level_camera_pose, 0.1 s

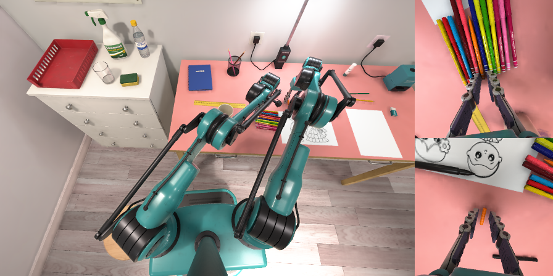R 487 836 664, 0 100 0, -100 0 5, 26. L 277 836 563, 0 100 0, -23 0 -97, 15. Camera 855, 0 90 44, 100 0 0
R622709416500600500400500505026 L569709391500600500477500403015

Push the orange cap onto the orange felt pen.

R622709416500600500400500505000 L569709391500600500477500403000
